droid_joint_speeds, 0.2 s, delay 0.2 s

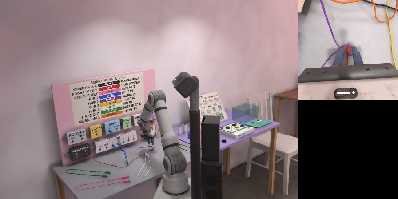R joints 53 27 108 -36 33 77, 341 -497 829, -9 -41 -91, -98 21 0, 22. Torso joints 361. Base. Camera -231 1455 1691, 27 -93 -25, -96 -26 -6

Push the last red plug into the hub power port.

[0.07, 0.20, -0.07, -0.09, -0.11, 0.09, 0.80, 0.000, 0.000, 0.000, 0.00]
